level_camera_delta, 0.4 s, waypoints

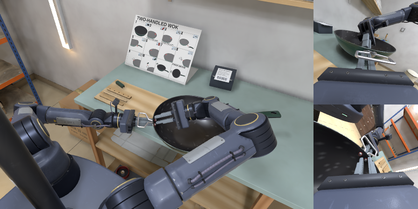R 9 662 639, -94 35 4, -27 -77 58, 13. L -25 679 638, 100 1 -7, -6 -19 -98, 7. Base. Camera 746, 0 67 74, 100 0 0

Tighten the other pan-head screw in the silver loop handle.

R500500500579470497493 L500500500500500500497 B500500500
